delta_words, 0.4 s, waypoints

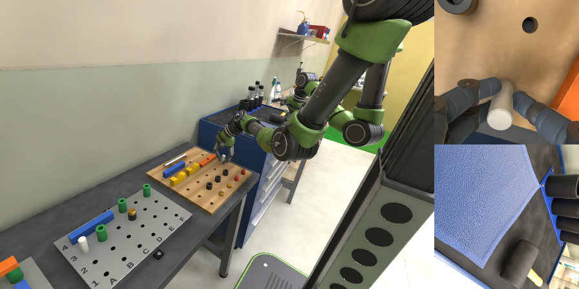R 384 345 1098, -33 67 67, -29 -74 60, 126, tips 0 -75 146, 12 74 147, -12 74 147. L 90 546 878, 0 100 0, -94 0 33, 8, tips 0 12 145, 12 -13 146, -12 -12 147. Base. Camera 1439, 5 47 88, 99 -11 0

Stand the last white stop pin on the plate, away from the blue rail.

R right 0t500500500i500500500m500500500 L up 24 close 8t500490496i500508497m500508497 B500500500
